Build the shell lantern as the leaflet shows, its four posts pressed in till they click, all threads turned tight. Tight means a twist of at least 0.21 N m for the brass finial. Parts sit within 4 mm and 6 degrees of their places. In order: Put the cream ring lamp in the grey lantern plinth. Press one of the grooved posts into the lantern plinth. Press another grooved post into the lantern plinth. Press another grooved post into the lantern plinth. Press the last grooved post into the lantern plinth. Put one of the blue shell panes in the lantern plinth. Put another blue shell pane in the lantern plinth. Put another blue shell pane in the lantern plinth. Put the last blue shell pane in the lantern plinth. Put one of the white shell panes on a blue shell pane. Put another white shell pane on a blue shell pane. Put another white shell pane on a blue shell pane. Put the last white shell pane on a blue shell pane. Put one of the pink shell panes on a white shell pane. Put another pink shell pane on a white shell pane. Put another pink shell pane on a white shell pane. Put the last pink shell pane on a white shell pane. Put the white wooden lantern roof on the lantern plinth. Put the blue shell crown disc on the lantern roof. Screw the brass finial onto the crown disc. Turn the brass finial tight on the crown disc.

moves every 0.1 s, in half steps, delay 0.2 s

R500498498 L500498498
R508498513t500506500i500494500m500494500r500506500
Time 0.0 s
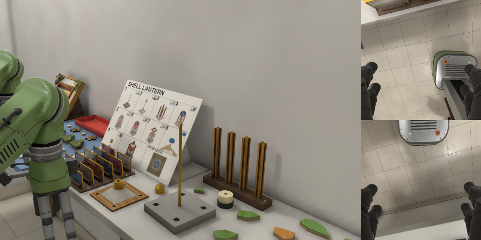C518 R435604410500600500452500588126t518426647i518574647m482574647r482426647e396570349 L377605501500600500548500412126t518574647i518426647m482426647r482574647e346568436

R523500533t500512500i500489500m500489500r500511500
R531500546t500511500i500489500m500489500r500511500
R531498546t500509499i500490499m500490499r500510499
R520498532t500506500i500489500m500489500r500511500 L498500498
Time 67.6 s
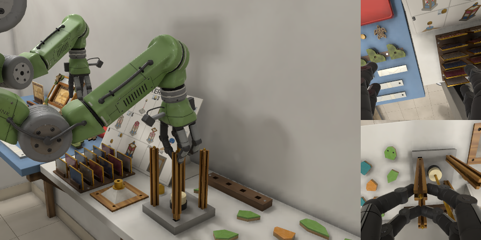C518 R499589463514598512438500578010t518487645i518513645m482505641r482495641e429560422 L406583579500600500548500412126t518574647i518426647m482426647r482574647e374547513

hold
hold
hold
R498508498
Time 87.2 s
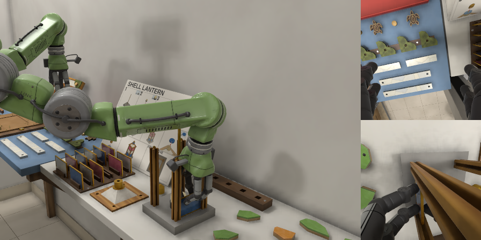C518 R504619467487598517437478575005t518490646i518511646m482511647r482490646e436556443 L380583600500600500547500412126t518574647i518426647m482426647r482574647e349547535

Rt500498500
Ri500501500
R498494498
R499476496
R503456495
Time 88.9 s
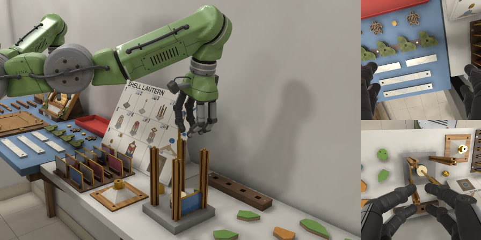C518 R504567468487598518439478576012t518486646i518514646m482515647r482486646e438526444 L380583600500600500547500412126t518574647i518426647m482426647r482574647e349547535

R453504581496532501500e466516529
R449520588496534499500
R447532588496534499500
R447530588496536499500e468540531
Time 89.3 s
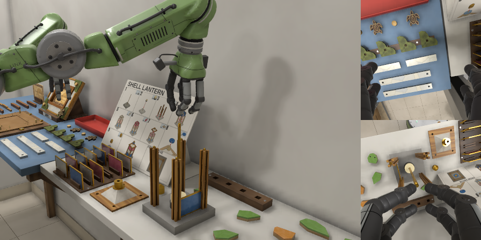C518 R495564484492598516458482589012t518486646i518514646m482515647r482486646e431528450 L380583600500600500547500412126t518574647i518426647m482426647r482574647e349547535

R447532588496536499500e468526531
R447532588496536499500
R445534582496536499500
R440536575498538498500
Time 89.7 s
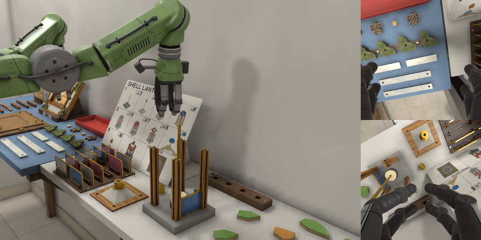C518 R484571503497599513482487597012t518486646i518514646m482515647r482486646e424536457 L380583600500600500547500412126t518574647i518426647m482426647r482574647e349547535

R433540558498538500500e464538517
R425546539496538501500
R418550519496538503500
R412554504496536503500
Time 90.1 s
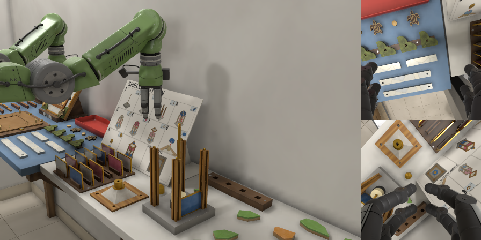C518 R470580517501599510509490599012t518486646i518514646m482515647r482486646e417545460 L380583600500600500547500412126t518574647i518426647m482426647r482574647e349547535

R410556494496534503500
R410558490496534503500
R410558490497536505500
R410558490495536505500
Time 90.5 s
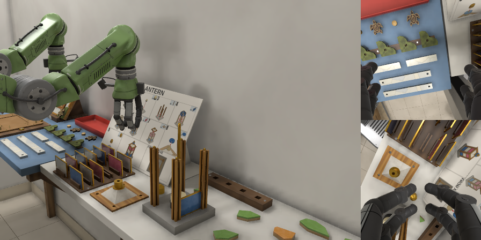C518 R451592517503600507534493594012t518486646i518514646m482515647r482486646e405555455 L380583600500600500547500412126t518574647i518426647m482426647r482574647e349547535

R410556492494536503500
R410556492496534503500
R410556490497534505500
R414554490497534505500
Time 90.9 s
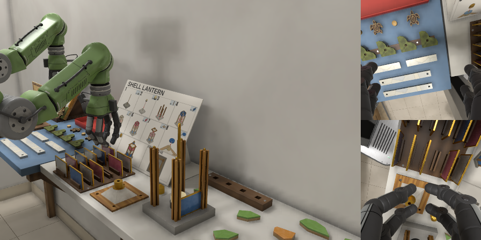C518 R435602515502600503554496584012t518486646i518514646m482515647r482486646e397564448 L380583600500600500547500412126t518574647i518426647m482426647r482574647e349547535

R428544492496528503500
R447534493498522502500
R469518496
R490506497500504502500e497496496
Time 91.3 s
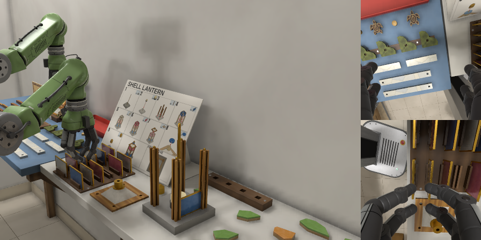C518 R417614514501600500573499569012t518486646i518514646m482515647r482486646e392569443 L380583600500600500547500412126t518574647i518426647m482426647r482574647e349547535

hold
hold
hold
R498498498
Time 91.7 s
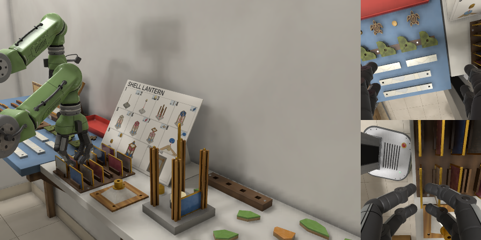C518 R416615513500600500574500567012t518486646i518514646m482515647r482486646e392569442 L380583600500600500547500412126t518574647i518426647m482426647r482574647e349547535

R498508498
R498528500
R498540500
R498538500
R500526498
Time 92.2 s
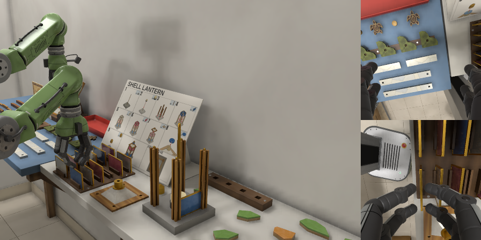C518 R416619514500600499574500567012t518486646i518514646m482515647r482486646e392571442 L380583600500600500547500412126t518574647i518426647m482426647r482574647e349547535

hold
hold
hold
hold
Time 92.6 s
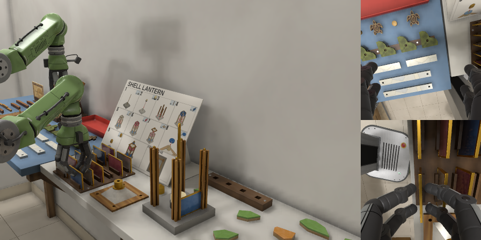C518 R416623514500600500574500567012t518486646i518514646m482515647r482486646e392572442 L380583600500600500547500412126t518574647i518426647m482426647r482574647e349547535

hold
hold
R500500498
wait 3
Rt500504500i500495500m500494499r500504500
hold
Rt500504500i500495500m500495500r500504500
Rt500504500i500495500m500496500r500504500
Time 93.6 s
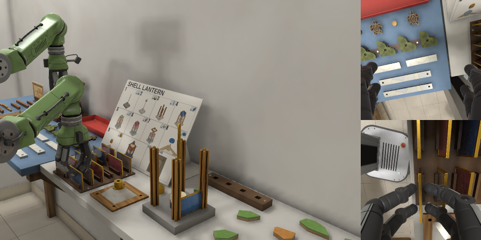C518 R416623514500600500574500567005t518490646i518510647m482510646r482489646e392572442 L380583600500600500547500412126t518574647i518426647m482426647r482574647e349547535

Rt500504500i500495500m500496500r500504500
Rt501500500i500499500m500499500r500501500
Rt500503498i500494497m500494497r500505497
R499500496t500507496i500489494m500490495r500510495
Rt500510496i500486493m500487494r500513494
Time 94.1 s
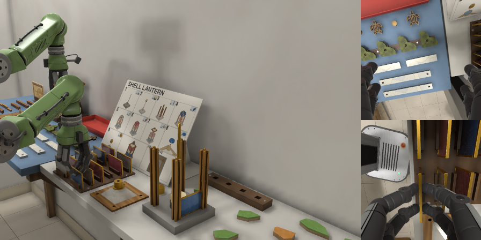C518 R416623514500600500574500567002t519490647i518509647m482509647r482490647e392572442 L380583600500600500547500412126t518574647i518426647m482426647r482574647e349547535

Rt500509496i500488494
R500490498
R500474498
R506464497
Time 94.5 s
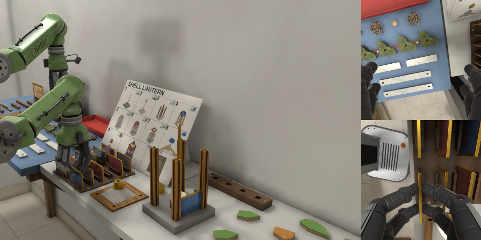C518 R416623514500600500574500567000t518492646i518507646m482507646r482492646e392572442 L380583600500600500547500412126t518574647i518426647m482426647r482574647e349547535

R513460492
R530456486
R552446481
R570440478500502500500
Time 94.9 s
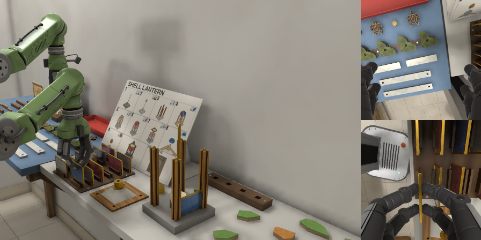C518 R418616513500600500574500568000t518492646i518507646m482507646r482492646e392569442 L380583600500600500547500412126t518574647i518426647m482426647r482574647e349547535

R582440481
R589442486
R591444490
R594446493
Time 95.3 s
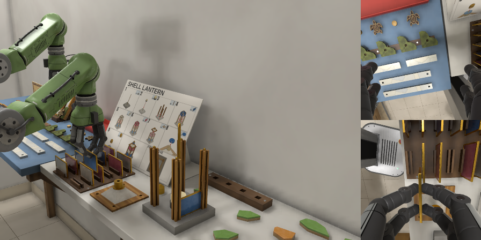C518 R436602509499600500574500567000t518492646i518507646m482507646r482492646e397563447 L380583600500600500547500412126t518574647i518426647m482426647r482574647e349547535

R594446493500502498500
R594446493
R594446491
R594444493
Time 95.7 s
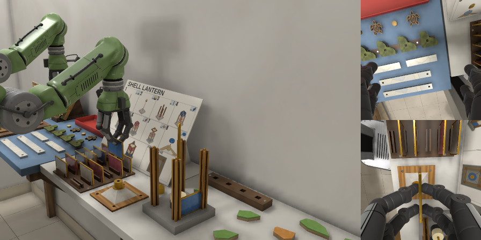C518 R454592508500600500575500566000t518492646i518507646m482507646r482492646e407554454 L380583600500600500547500412126t518574647i518426647m482426647r482574647e349547535

R594446493500502498500
R592446492
R592446492
R589450484
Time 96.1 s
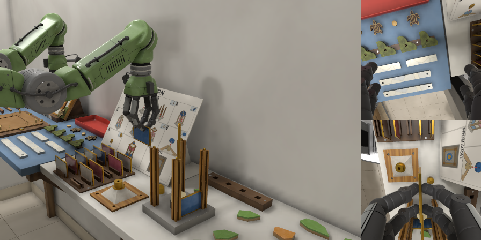C518 R474581507499600500575500566000t518492646i518507646m482507646r482492646e421543461 L380583600500600500547500412126t518574647i518426647m482426647r482574647e349547535

R583460473
R573472456500502498500
R564486435
R552496422
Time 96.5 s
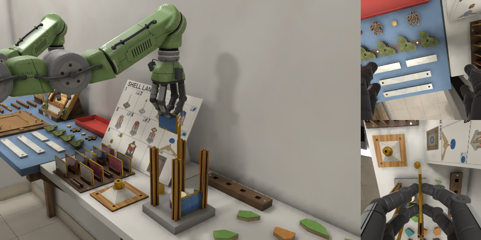C518 R495571502500600500576501565000t518492646i518507646m482507646r482492646e433535463 L380583600500600500547500412126t518574647i518426647m482426647r482574647e349547535

R542502422
R530506435
R518508455
R509512475
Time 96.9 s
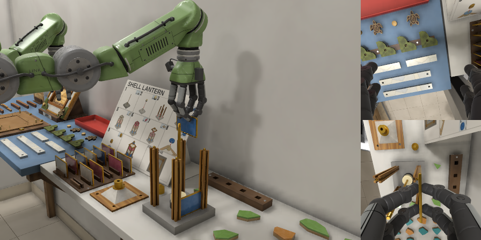C518 R504572487500600500576500565000t518492646i518507646m482507646r482492646e438535457 L380583600500600500547500412126t518574647i518426647m482426647r482574647e349547535

R503518490 L498500500
R499516496
hold
R498500498
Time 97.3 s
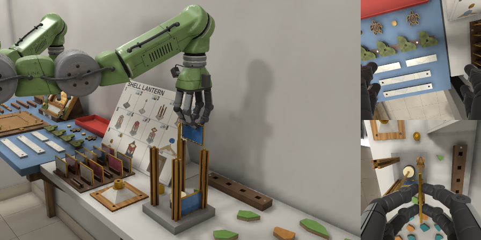C518 R506575484500600500576500565000t518492646i518507646m482507646r482492646e438537455 L380583600500600500547500412126t518574647i518426647m482426647r482574647e349547535

hold
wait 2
R498500500
R498502500
R498506498e502500500
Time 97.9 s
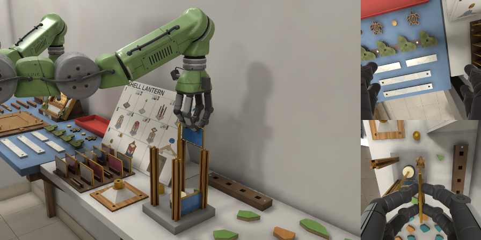C518 R506576484500600500576500565000t518492646i518507646m482507646r482492646e438537455 L380583600500600500547500412126t518574647i518426647m482426647r482574647e349547535

R498510498e500500498
R498512498e500504498
R498512498e500506500
R498508498
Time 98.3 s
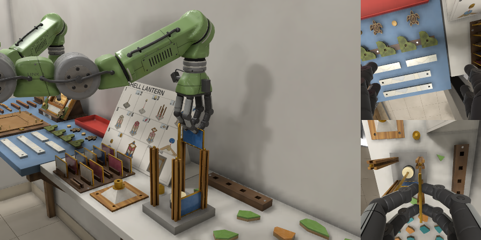C518 R506578484500600500576500565000t518492646i518507646m482507646r482492646e438538455 L380583600500600500547500412126t518574647i518426647m482426647r482574647e349547535

hold
hold
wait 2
R498522498
R498550498500502502500
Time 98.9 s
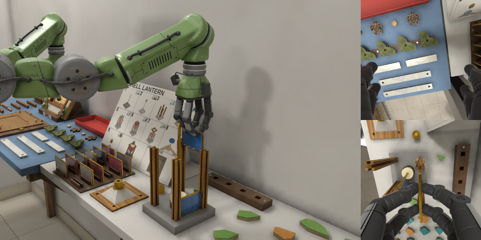C518 R506579484500600500576500565000t518492646i518507646m482507646r482492646e438539455 L380583600500600500547500412126t518574647i518426647m482426647r482574647e349547535

R500572498495502507500
R502582500490500514500
R500588500486498518500
R500588500484500518500
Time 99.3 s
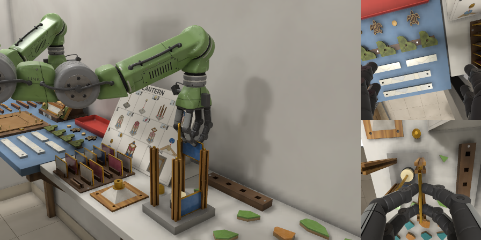C518 R506593484495600496576507564000t518492646i518507646m482507646r482492646e439544456 L380583600500600500547500412126t518574647i518426647m482426647r482574647e349547535

R500584500488500514500
R498576498493500507500
R498562498496500503500
R496546499498500500500
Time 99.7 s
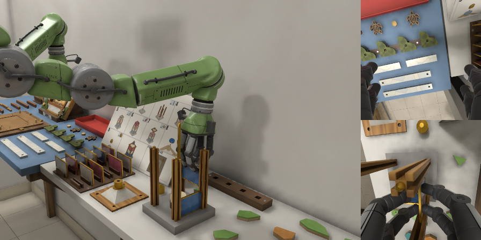C518 R506611484484598487575521563000t518492646i518507646m482507646r482491646e446545460 L380583600500600500547500412126t518574647i518426647m482426647r482574647e349547535

R497530496i501489495m501489495r501512494
R497520496500500500500
R498510498
hold
